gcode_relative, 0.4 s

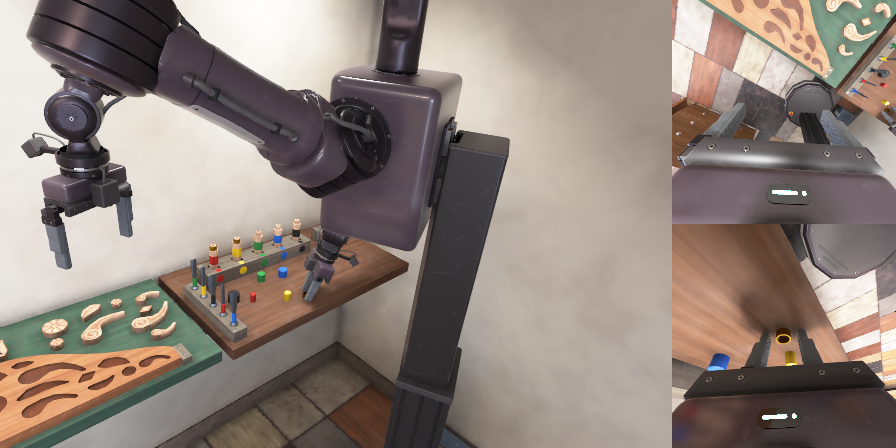R 282 -253 17, 28 20 -94, -58 82 0, 39. L 426 307 400, 0 0 -100, 0 -100 0, 110. Base. Camera -122 764 765, 28 -86 -43, -93 -36 9

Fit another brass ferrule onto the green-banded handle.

T1 G91 G1 X0.0 Y-0.2 Z0.7 A0.0 B0.0 C0.0 S8.1
